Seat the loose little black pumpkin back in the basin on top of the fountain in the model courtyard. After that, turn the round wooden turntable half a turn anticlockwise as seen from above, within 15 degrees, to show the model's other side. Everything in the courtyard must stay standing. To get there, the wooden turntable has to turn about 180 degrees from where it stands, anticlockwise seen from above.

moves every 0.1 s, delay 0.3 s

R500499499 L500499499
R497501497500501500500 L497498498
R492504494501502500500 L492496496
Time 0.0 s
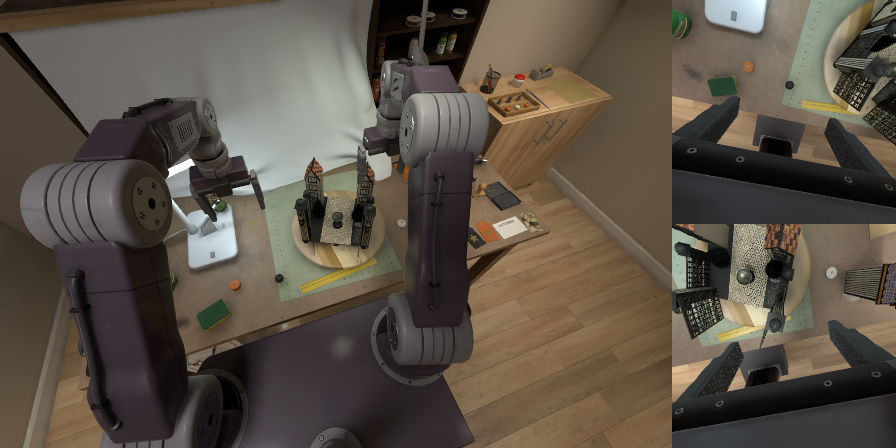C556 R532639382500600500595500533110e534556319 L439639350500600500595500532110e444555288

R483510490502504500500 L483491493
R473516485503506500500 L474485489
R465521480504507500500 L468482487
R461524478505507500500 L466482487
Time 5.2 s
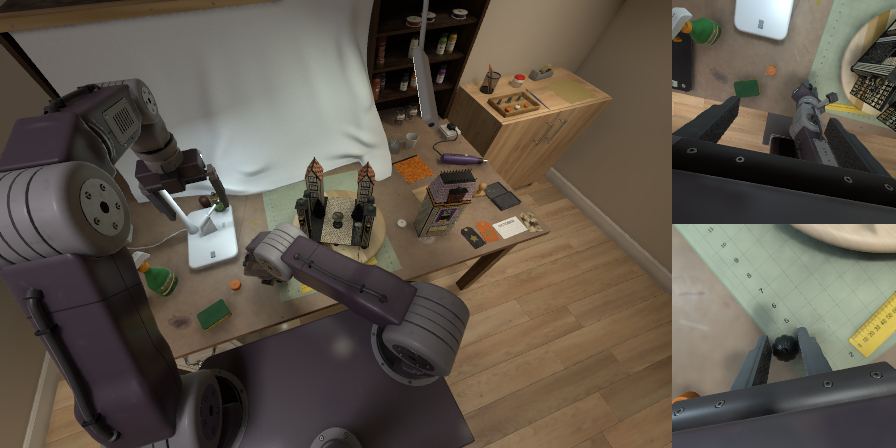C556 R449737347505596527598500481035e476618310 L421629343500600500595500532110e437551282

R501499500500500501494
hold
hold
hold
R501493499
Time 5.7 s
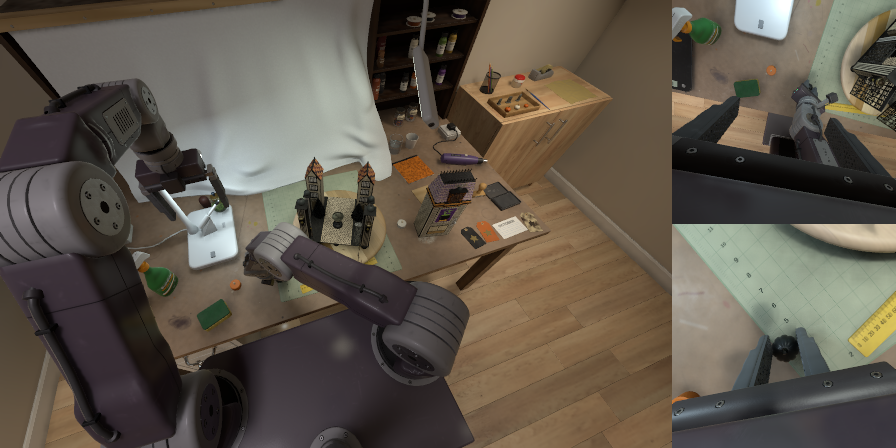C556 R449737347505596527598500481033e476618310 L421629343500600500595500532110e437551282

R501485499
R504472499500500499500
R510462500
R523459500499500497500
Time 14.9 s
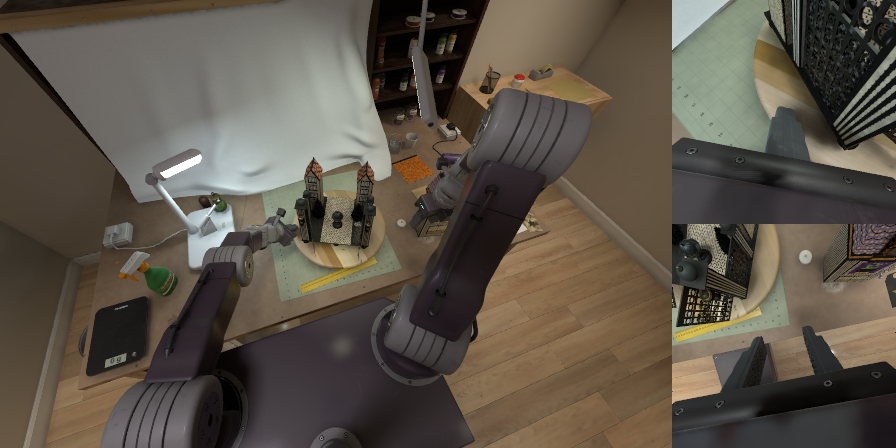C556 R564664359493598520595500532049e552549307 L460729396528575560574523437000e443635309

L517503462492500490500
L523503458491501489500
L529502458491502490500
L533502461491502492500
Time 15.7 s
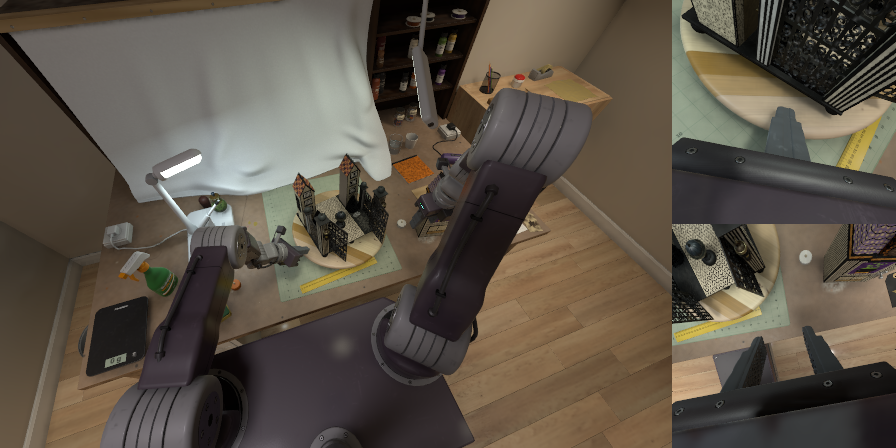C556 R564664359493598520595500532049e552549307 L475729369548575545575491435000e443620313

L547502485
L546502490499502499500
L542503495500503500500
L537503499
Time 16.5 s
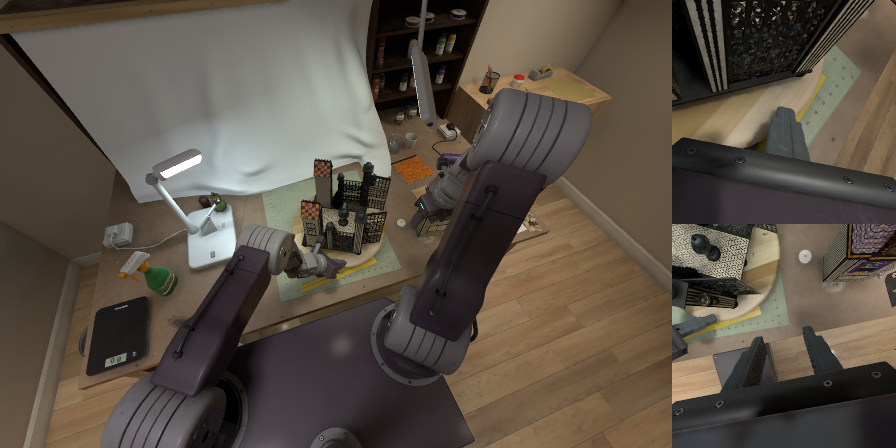C555 R564664359493598520595500532049e551549308 L510729357554576537571483432000e465618312

L503497501
L499491500
L493484499499499500500
L485482498498498501500
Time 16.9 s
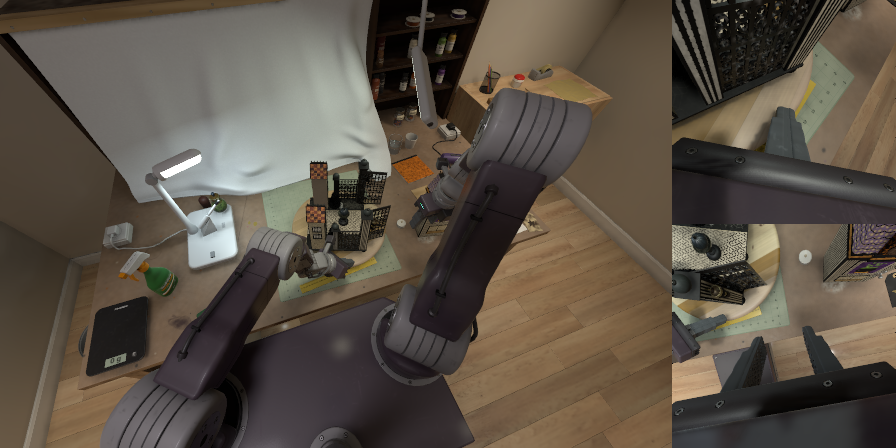C556 R564664359493598520595500532049e551549308 L516729358553576537570485430000e471619309

L471485498497498501500
L459489498495498500500
L452492498495497500500
L449493498496497501500
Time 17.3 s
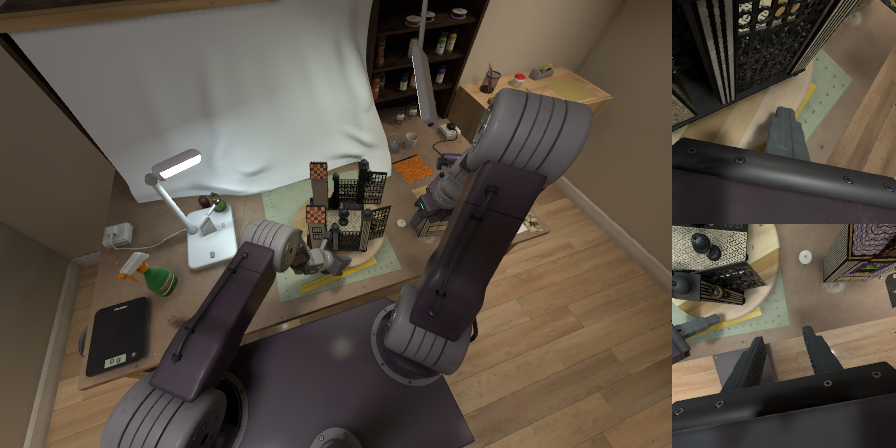C556 R564664359493598520595501532049e551549307 L511723357552577537572484432000e469612310

L448494498499496502500
L448496501501495502500
L450498509502495503500
L453499519504495503500
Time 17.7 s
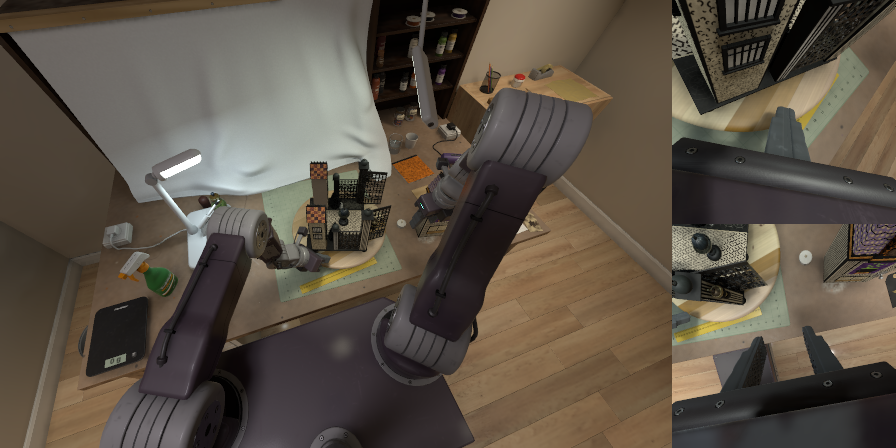C556 R564664359493598520595501532049e552549307 L491720357550580534575481436000e456606313

L459501531505494504500
L467503540506493504500
L477504546507492504500
L485505549508492504500
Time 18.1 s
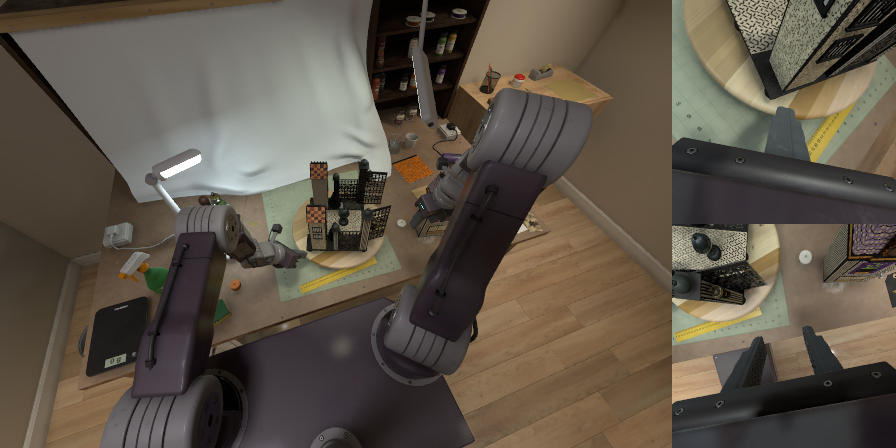C556 R564664359493598520595501532049e552549307 L471719362544580541580486442000e443604313

L493506545508493504500
L498509538507495503500
L501512524505497502500
L502514510503498501500
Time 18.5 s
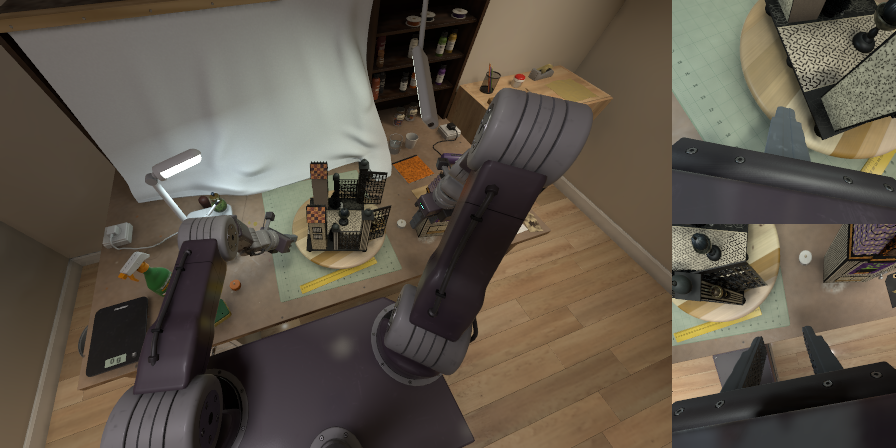C556 R564664359493598520595500532049e552549307 L462722382535577553586496449000e440613313

L501514503
L501512500
hold
L500502498
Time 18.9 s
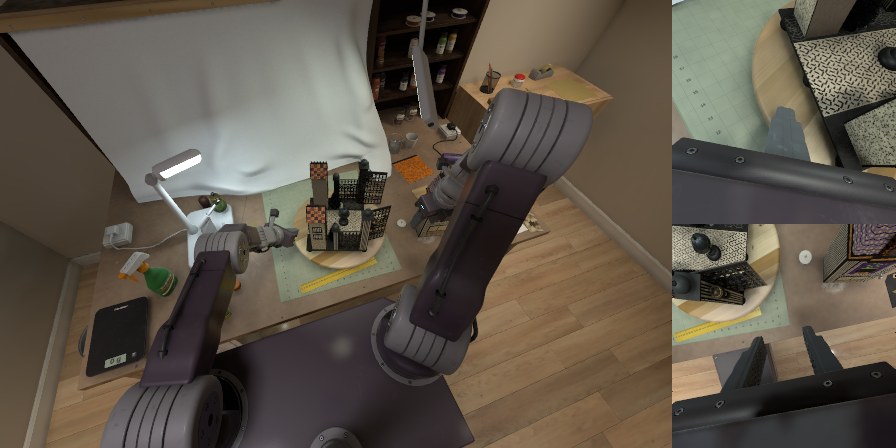C556 R564664359493598520595501532049e552549307 L462727390531575558588500452000e443625311

hold
hold
L501502496
L502503492499501499500
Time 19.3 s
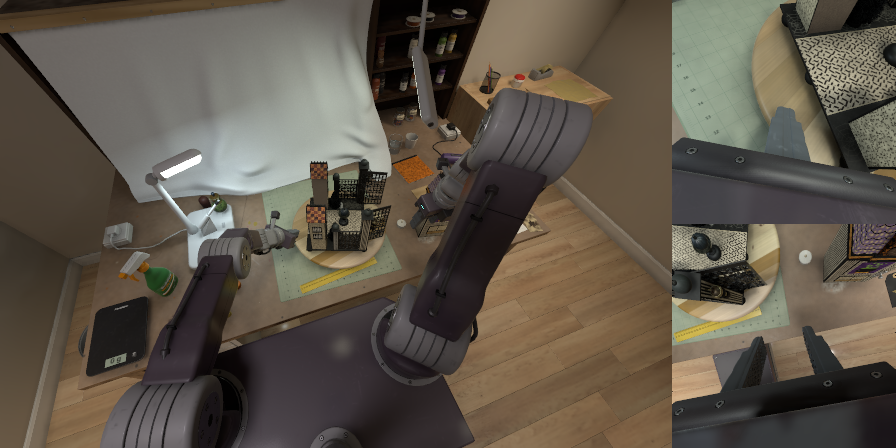C556 R564664359493598520595500532049e552549307 L462729391531575559588501453000e443629311

L505503485497501497500
L508503479496501496500
L512503473496502496500
L517503468495503495500
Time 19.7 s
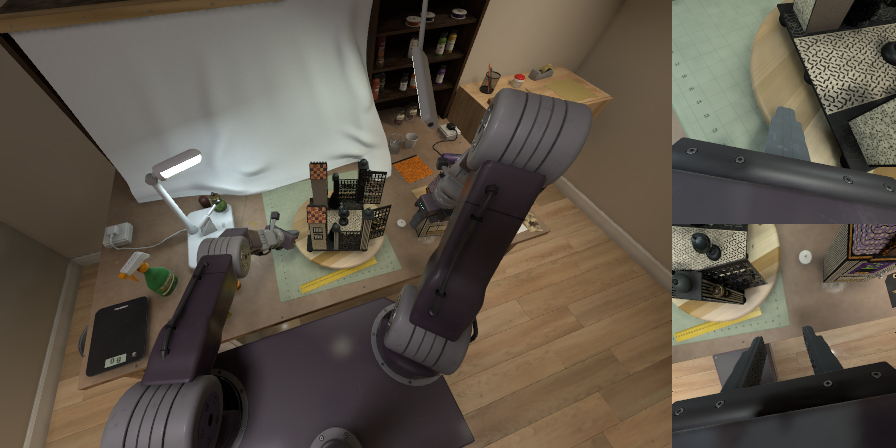C556 R564664359493598520595501532049e552549307 L462729390532575558588500452000e443628311

L524503464494504495500
L530503462494505495500
L535503464494506496500
L539503468495506496500
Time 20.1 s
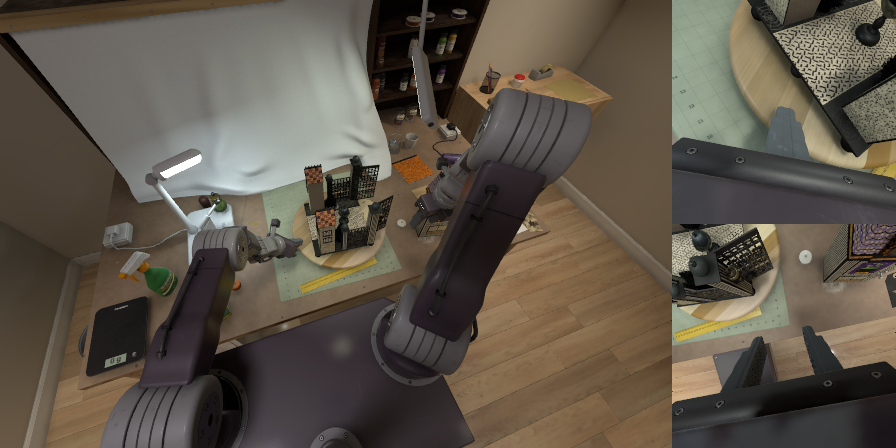C556 R564664359493598520595500532049e552549307 L468729379539575553586491450000e443622312

L543503472496506497500
L545503477497506498500
L546503482498507499500
L546503487499507499500
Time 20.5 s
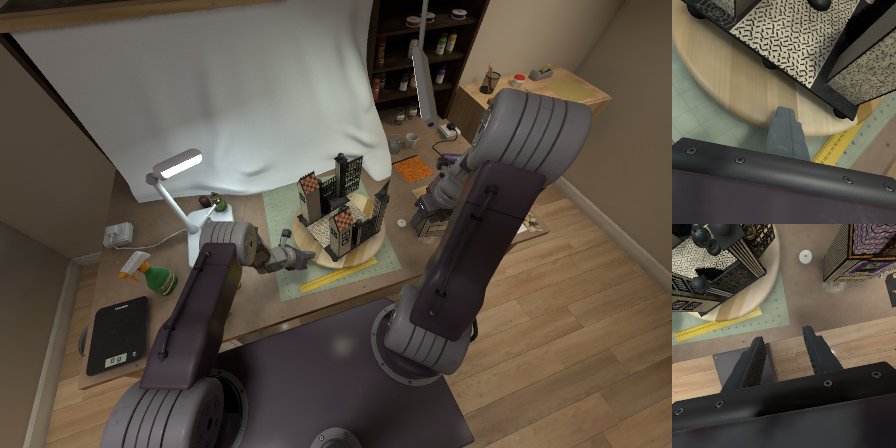C556 R564664359493598520595500532049e552549308 L482729365546577545582483445000e448617314

L542503493500506499500
L537503497500505500500
L530503500500504500500
L523503501501504500500
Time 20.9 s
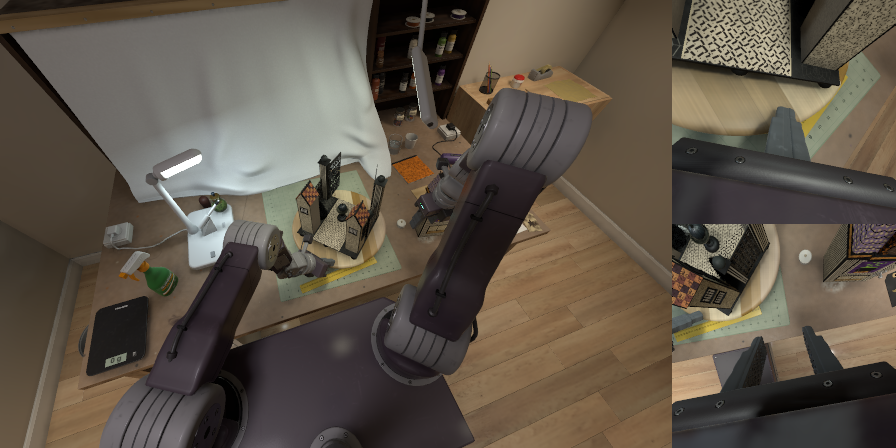C555 R564664359493598520595500532049e552549308 L500729358550577539577481439000e460616313

L514503501
L508503501
hold
hold
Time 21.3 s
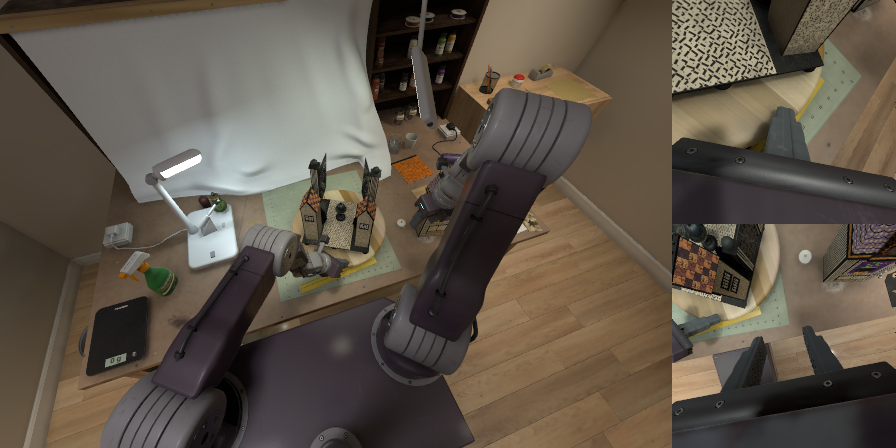C555 R564664359493598520595500532049e551549308 L511729358552577537573482435000e468617311

hold
L500498500
L500492500500501501500
L500480497499501502500
L500469492498500503530
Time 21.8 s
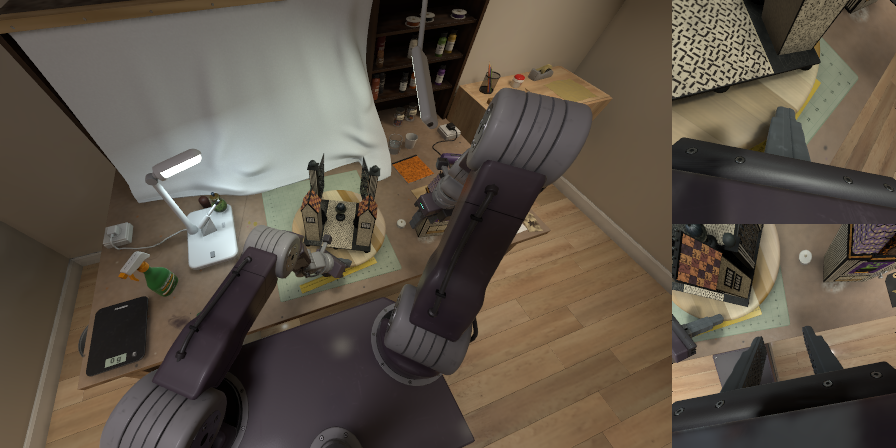C556 R564664359493598520595500532049e551549308 L513729358553577537573482434000e470618310

L501462485497500504500
L501460479496500505540
L501463477496500505540
L501469479497500504534
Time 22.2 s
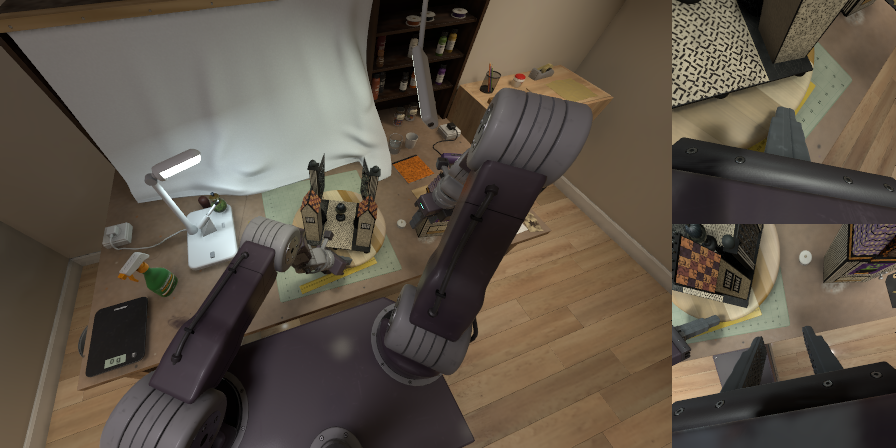C556 R564664359493598520595501532049e551549306 L513721356551579536573483434000e471609309

L501478485497501503500
L500486490498501503500
hold
L500498497
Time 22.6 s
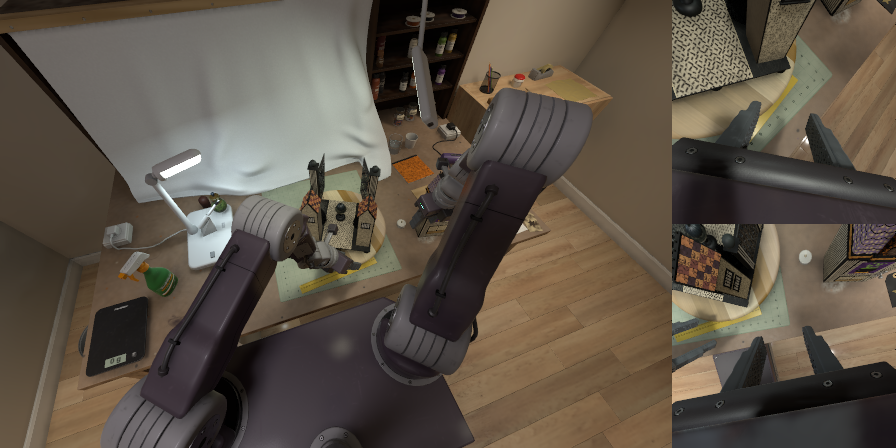C556 R564664359493598520595501532049e551549307 L514706348545583532575485435070e474590305

hold
hold
hold
hold
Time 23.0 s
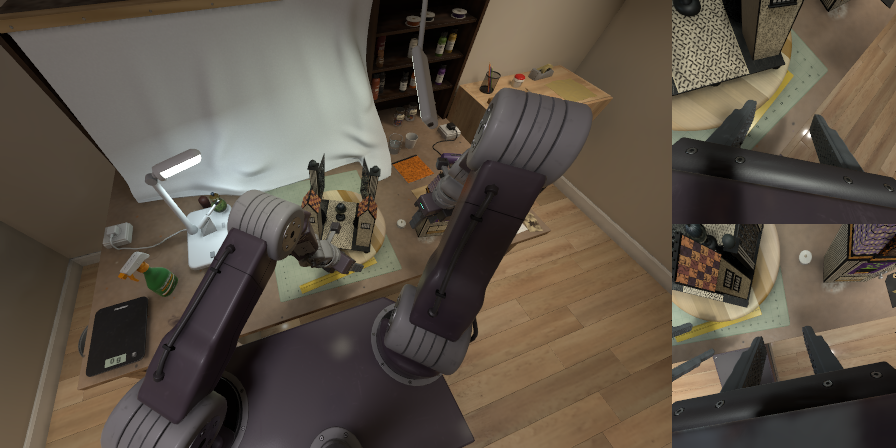C556 R564664359493598520595501532049e551549307 L514703346543585530574486435070e475586304

L498499499
hold
hold
L499499498
hold
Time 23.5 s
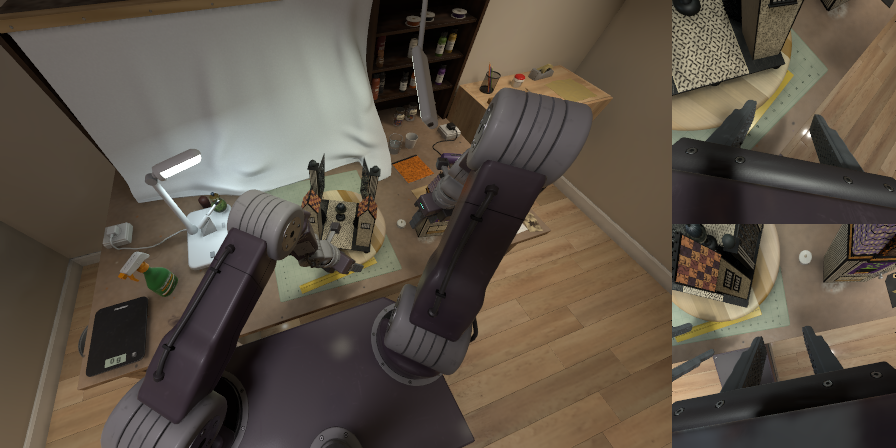C556 R564664359493598520595501532049e551549307 L514703346543585530574486435070e475586304

hold
hold
hold
hold
hold
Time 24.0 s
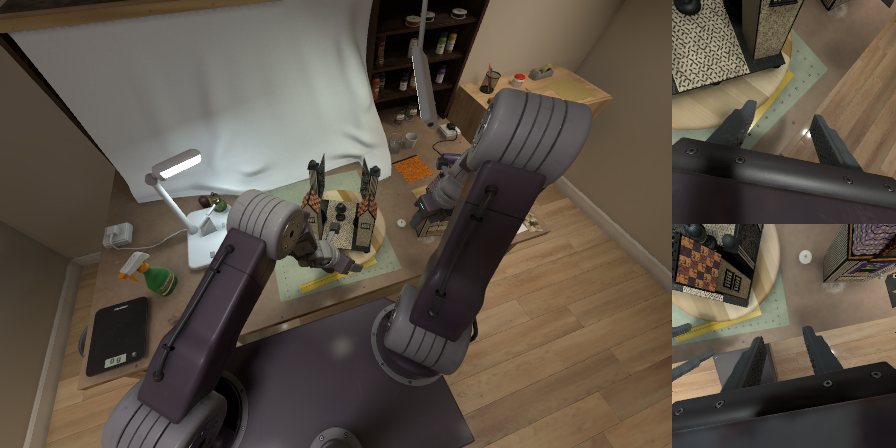C556 R564664359493598520595501532049e551549307 L514703345543585530574486435070e474586304

hold
hold
hold
hold
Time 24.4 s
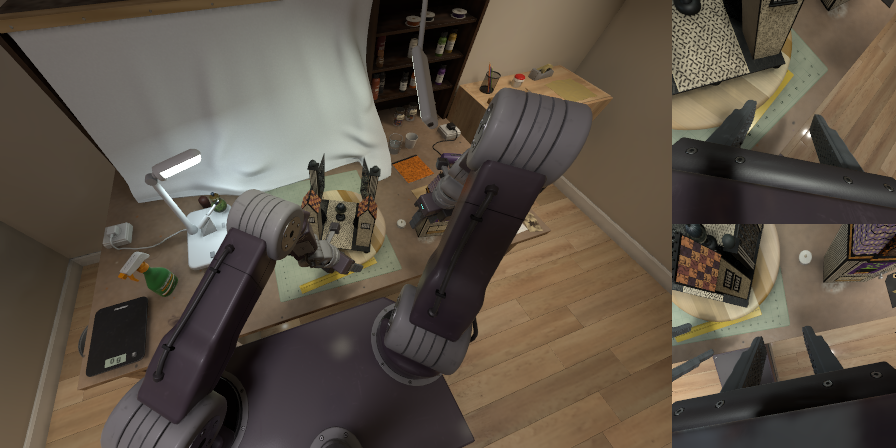C556 R564664359493598520595501532049e551549307 L514703345543585530574486435070e475586304

hold
hold
hold
hold
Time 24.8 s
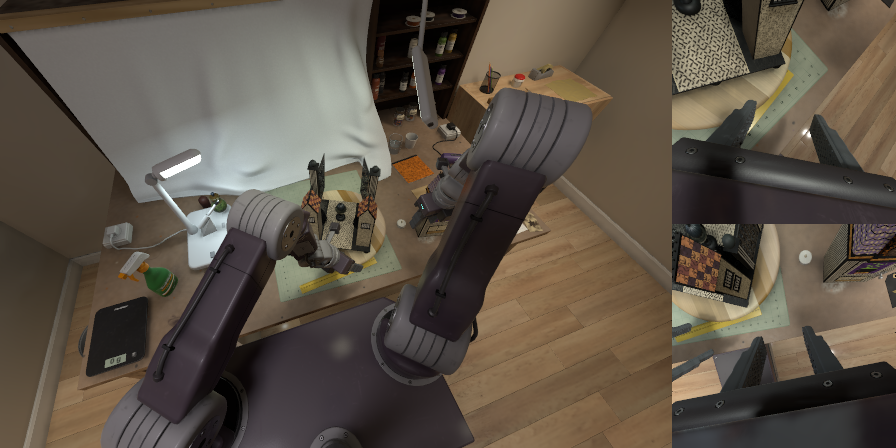C556 R564664359493598520595501532049e551549307 L514703345543585530574486435070e475586304

done
